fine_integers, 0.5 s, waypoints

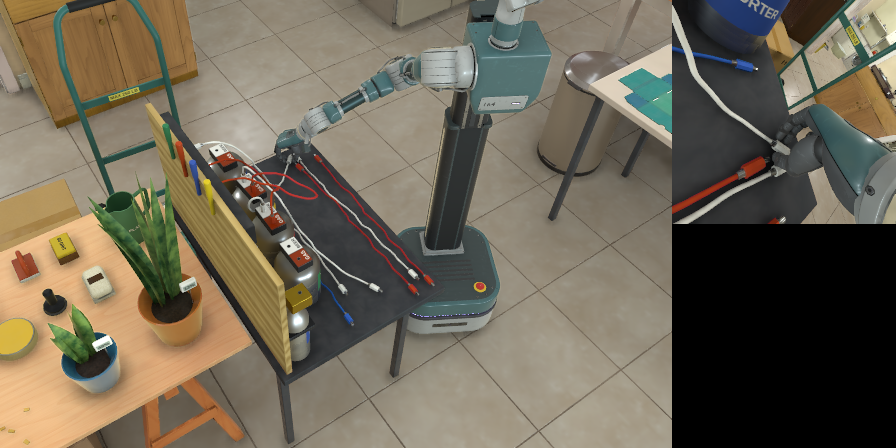R -145 -599 715, -9 2 -100, -24 -97 0, 19, tips 15 30 124, 23 63 125, 6 64 125, -10 40 66, -21 39 59. Base. Camera 1500 -564 2334, -64 5 -77, 7 100 1
-14450,-59890,71510,-31090,3756,1438,1891,1507,2952,12433,2341,6299,12503,632,6388,12541,-990,4018,6610,-2135,3902,5943,0,0,0

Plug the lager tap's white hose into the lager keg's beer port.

-14688,-59268,70747,-30951,3774,1493,1055,1518,3221,12449,2339,5890,12502,632,5888,12541,-996,4009,6646,-2141,3907,5915,10,-5,2
